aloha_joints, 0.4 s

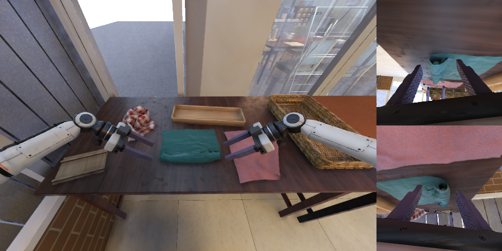R joints 62 59 -79 88 126 -59 -67, 472 -177 60, 1 75 -66, -97 16 17, 75. L joints 48 54 -59 87 115 -67 -63, 474 170 58, -1 -75 -66, 97 14 -18, 76. Torso joints 360. Base. Head 0 45. Camera 151 0 533, 71 0 -70, 0 -100 0
[0.846, 0.945, -1.022, 1.513, 2.000, -1.172, -1.092, 0.59, 1.084, 1.029, -1.379, 1.538, 2.191, -1.026, -1.168, 0.58, 0.360, 0.000, 0.000, 0.000, -0.002, 0.778]

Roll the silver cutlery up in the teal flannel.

[0.823, 0.941, -0.995, 1.520, 1.981, -1.175, -1.308, 0.59, 1.050, 1.028, -1.342, 1.546, 2.171, -1.030, -1.386, 0.58, 0.360, 0.000, 0.000, 0.000, -0.001, 0.778]
